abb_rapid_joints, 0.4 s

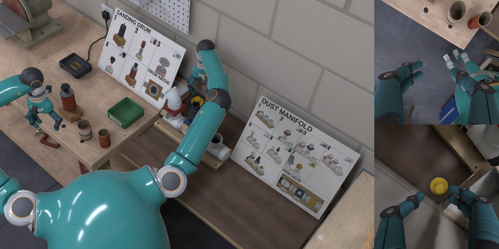R joints -34 133 45 56 -52 85 97, 525 -533 106, 0 3 -100, 26 97 3, 47, tips 0 -33 145, 12 31 146, -12 31 146. L joints 144 67 -78 108 -56 99 -48, 406 114 235, 0 0 -100, -56 -83 0, 55, tips 0 37 146, 12 -35 146, -12 -36 147. Torso joints 385. Base. Camera -720 22 1478, 60 -24 -76, -33 -94 4
T_ROB_R: MoveAbsJ [-34.4,133.4,44.6,56.3,-52.4,85.2,96.6], vmax, fine, tool0;
T_ROB_R: g_MoveTo 47.4;
T_ROB_R: Set_thumb [0.0,-33.0,145.3];
T_ROB_R: Set_index [11.5,31.4,146.3];
T_ROB_R: Set_middle [-11.5,31.4,146.3];
T_ROB_L: MoveAbsJ [143.8,66.5,-77.8,108.1,-55.5,99.4,-48.0], vmax, fine, tool0;
T_ROB_L: g_MoveTo 55.3;
T_ROB_L: Set_thumb [0.0,36.8,145.6];
T_ROB_L: Set_index [11.5,-35.4,146.3];
T_ROB_L: Set_middle [-11.5,-35.7,146.5];
Set_torso [385.3];
Set_base [0.0,0.0,0.0];

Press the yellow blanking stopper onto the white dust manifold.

T_ROB_R: MoveAbsJ [-40.2,136.7,44.6,51.6,-48.6,82.6,94.4], vmax, fine, tool0;
T_ROB_R: g_MoveTo 48.1;
T_ROB_R: Set_thumb [0.0,-33.4,145.3];
T_ROB_R: Set_index [11.5,31.9,146.4];
T_ROB_R: Set_middle [-11.5,31.9,146.4];
T_ROB_L: g_MoveTo 55.7;
T_ROB_L: Set_thumb [0.0,36.4,145.6];
T_ROB_L: Set_index [11.5,-35.7,146.3];
T_ROB_L: Set_middle [-11.5,-36.0,146.5];
